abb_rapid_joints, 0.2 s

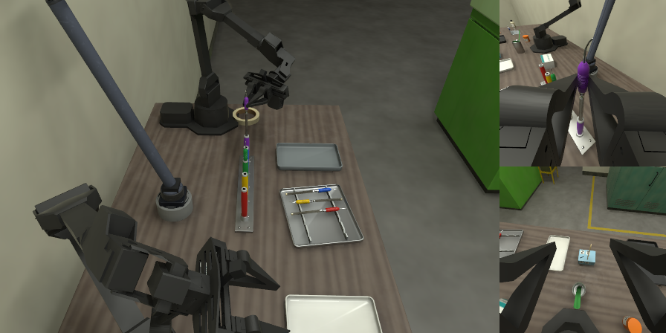R joints -48 -64 131 44 75 124, 254 -481 322, 84 7 -53, 14 -99 9, 66. L joints 23 -7 125 68 95 57, 202 203 230, -60 -75 -29, -78 63 -2, 11. Camera 225 -736 780, -1 77 -64, 100 2 0
T_ROB_R: MoveAbsJ [-48.1,-63.8,131.0,44.4,74.6,124.2], vmax, fine, tool0;
T_ROB_R: g_MoveTo 66.0;
T_ROB_L: MoveAbsJ [23.4,-6.6,125.4,68.1,94.5,57.2], vmax, fine, tool0;
T_ROB_L: g_MoveTo 10.5;

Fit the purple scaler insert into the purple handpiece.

T_ROB_L: MoveAbsJ [23.4,-5.5,126.6,68.0,93.7,54.8], vmax, fine, tool0;
T_ROB_L: g_MoveTo 0.5;
